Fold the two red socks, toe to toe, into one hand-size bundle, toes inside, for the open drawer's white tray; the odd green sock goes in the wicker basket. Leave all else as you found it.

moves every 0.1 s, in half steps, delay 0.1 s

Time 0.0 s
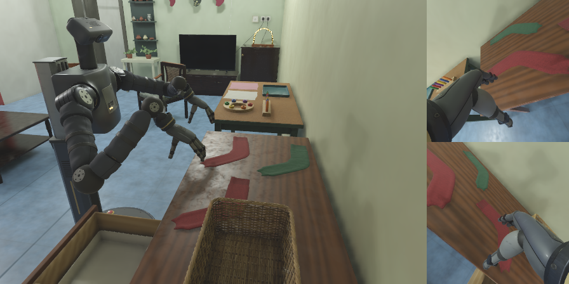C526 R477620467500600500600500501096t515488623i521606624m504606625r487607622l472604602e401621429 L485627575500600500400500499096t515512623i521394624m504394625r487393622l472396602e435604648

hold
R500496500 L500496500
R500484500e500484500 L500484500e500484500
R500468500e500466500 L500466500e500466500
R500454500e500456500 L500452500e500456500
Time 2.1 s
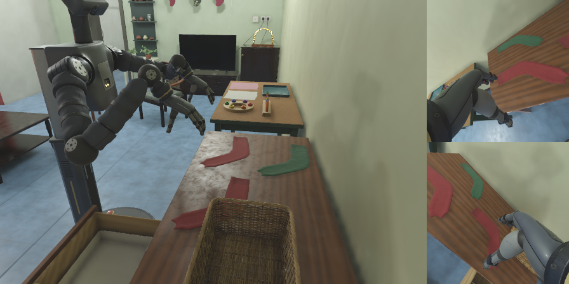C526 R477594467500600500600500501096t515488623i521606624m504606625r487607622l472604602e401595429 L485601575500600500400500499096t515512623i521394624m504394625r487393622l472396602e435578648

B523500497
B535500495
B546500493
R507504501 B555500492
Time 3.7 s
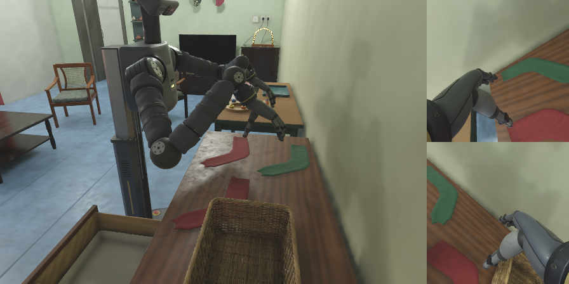C526 R544594457499600500600501494096t515488623i521606624m504606625r487607622l472604602e465595424 L560601564500600500400500506096t515512623i521394624m504394625r487393622l472396602e514578640

hold
hold
hold
R472520487496492499500t500504501i500496501m500496500r500496500l500497502 L496508483500514500500t500496501i500504501m500504500r500504500l500503502
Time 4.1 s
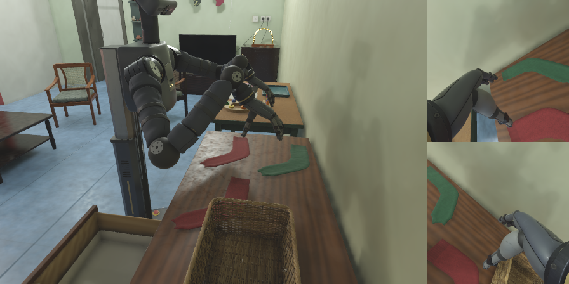C526 R543594457500600500600500494096t515488623i521606624m504606625r487607622l472604602e465595425 L559601564500600500400500506096t515512623i521394624m504394625r487393622l472396602e514578640

R438536474491486498500t500512501i500488501m500488500r500488500l500491505e409512479 L487514466500528500500t500489501i500512501m500512500r500512500l500509505
R414546465488482495500t500510501i500487501m500488500r500488500e386536499 L480516455500536500500t500489501i500513501m500512500r500512500
R411552460488480495500t500512500i500489500m500488500r500488500l501491504e374548517 L481518453498538499500t500487500i500511500m500512500r500512500l501509504
R412558458487478497500t500512500i500489500m500488500r500488500l501490503e363544527 L486520454498538499500t500488500i500511500m500512500r500512500l501510503
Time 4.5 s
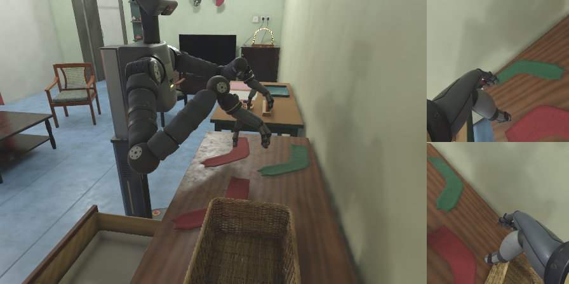C526 R530602451503600494600497505080t515499624i521593626m504595625r488595622l472596607e450598423 L556603557500600500403500526080t515501624i521407626m504405625r488405622l472404607e514579639

R414560457485478496500t500512500i500489500m500488500r500488500l501490502e362536541 L487520456498538499500t500488500i500511500m500512500r500512500l500510502
R412558456485478496500t500504500i500498500m500499500r500494500l500494501e363532555 L486520454498540499500t500495500i500502500m500501500r500506500l500506501
R408556455487478497500t501516499i500493500m500496500r500496500l500496500 L483520455498540499500t501483499i500507500m500503500r500504500l500504500
R406556456487480497500t500499500i500499500m500499500 L483520452500538500500t500499500i500501500m500501500
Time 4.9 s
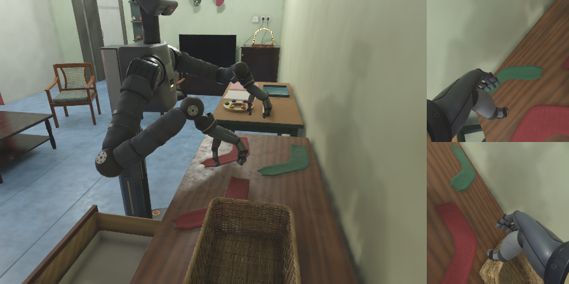C526 R512614442509599485598495521059t515510624i521584626m504585625r488583622l473585609e421607432 L554608547501600499415501553058t515489624i521416626m504415625r488417622l472415609e514581637

R408560460487482497500t500513499i500492499m500494499l500498500 L484520453500538500500t500487498i500509499m500507499r500502500
R413566467488484498500t499496500i500500499m500497500 L486520454497538500500t499505500i500500499m500503500
R415570471491488498500i500501500 L485520456497538500500i500499500
R421576473 L485520456498538499500
